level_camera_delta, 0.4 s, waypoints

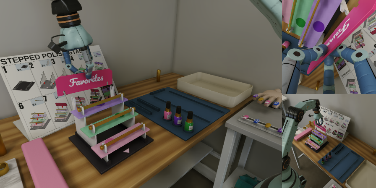R -175 170 546, 14 98 13, -70 0 72, 0, tips 0 -11 146, 6 4 144, -6 3 145. Base. Camera 393, 0 40 92, 100 -1 0

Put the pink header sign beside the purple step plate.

R505501505500498498500t501515491i488489490m507488493
